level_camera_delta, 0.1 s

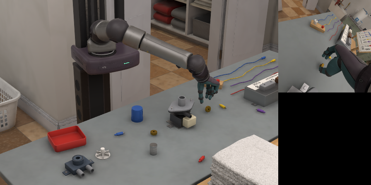R 294 953 1820, 0 100 0, 65 0 76, 37, tips 14 20 124, 23 73 125, 6 72 125, -10 42 58, -22 41 52. Base. Camera 1014, 0 45 89, 100 0 0

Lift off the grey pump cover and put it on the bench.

R489449491500521500508t501497500i500504500m500505500r500500504l500500503 B500500500
